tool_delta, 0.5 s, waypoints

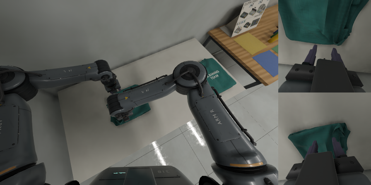R -89 664 85, 0 100 0, -91 0 -41, 50. L -181 664 273, -2 100 5, -91 0 -41, 51. Base. Camera 803, 0 93 36, 100 0 0

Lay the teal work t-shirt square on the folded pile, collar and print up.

R495404502500500500508 L499404502500500499507 B500500500
